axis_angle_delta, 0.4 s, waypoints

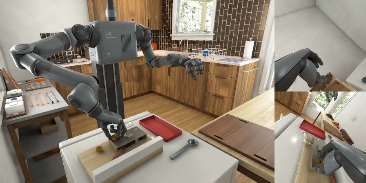R 494 -259 78, 2 -1 -100, 36 93 0, 18, tips 18 30 123, 25 64 125, 6 65 124, -14 42 56. L 508 250 253, 70 -30 -65, -60 25 -76, 36, tips 17 -21 124, 26 -73 125, 6 -73 124, -13 -40 67. Camera 1046 -507 482, -78 53 -33, 57 82 -4

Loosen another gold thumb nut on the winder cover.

right position: 0.3 -0.2 0.0; rotation: -0.01 0.00 1.00 47.6; gripper: 0.2; thumb: 0.1 2.5 -0.9; index: -0.1 -1.5 -0.5; middle: 0.0 -1.4 -0.6; ring: 0.0 0.0 0.0
left position: 0.1 -0.1 0.0; rotation: 0.59 0.50 -0.63 0.1; gripper: 3.6; thumb: 0.0 -0.1 0.0; index: 0.0 0.0 0.0; middle: 0.0 -0.1 0.0; ring: 0.0 0.0 0.0
